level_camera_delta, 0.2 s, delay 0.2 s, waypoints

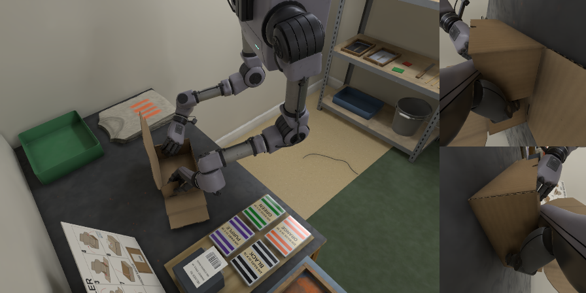R -284 950 934, -64 74 -24, 27 -8 -96, 11, tips 11 34 123, 22 60 124, 5 60 125, -12 59 121, -30 58 109. L -230 951 729, -77 62 -17, 18 -4 -98, 0, tips 16 -44 122, 21 -57 126, 5 -53 125, -11 -50 122, -28 -48 109. Base. Camera 978, -4 70 71, 100 6 0

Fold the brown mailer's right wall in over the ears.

R503498501493501498502t501499500i500501500m500501500r500501500l500501500 L502507500500500502500t504472485i498523489m500510495r500505498l500501499 B500500500
